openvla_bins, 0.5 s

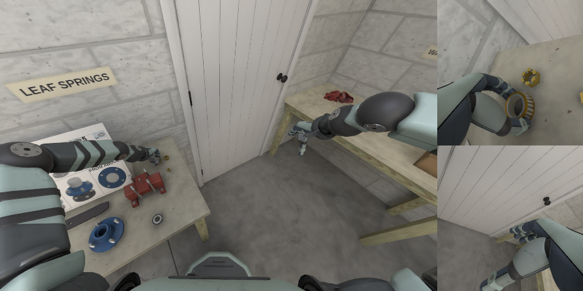R 278 -10 523, 0 67 75, 1 -75 67, 81, tips 13 -10 103, 18 89 104, 3 90 105, -11 90 102. L -332 77 775, 0 67 75, 1 75 -67, 41, tips 13 -12 105, 20 -66 105, 6 -66 105, -9 -34 55. Base. Camera 645, 0 -67 -75

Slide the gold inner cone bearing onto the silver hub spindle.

128 128 128 128 128 128 255 128 128 128 128 128 128 128 128 128 128 128 128 128 116 106 128 129 128 77 129 120 125 128 134 127 128 133 126 128 128 126 128 128 128
